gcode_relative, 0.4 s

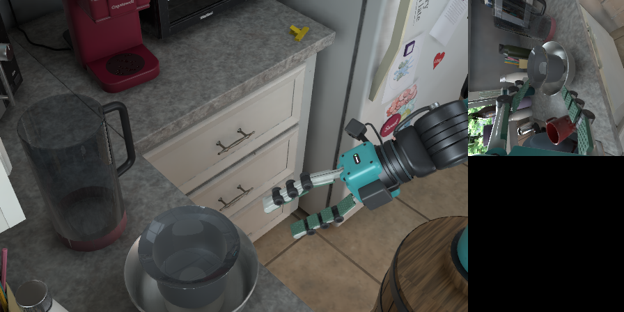R 417 420 1120, 49 66 -57, -34 -46 -82, 70. Camera 83 828 1763, 53 -47 -70, -67 -74 0

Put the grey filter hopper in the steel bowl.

G91 G1 X-13.5 Y-18.8 Z26.2 A-1.7 B1.6 C-0.1 S70.0
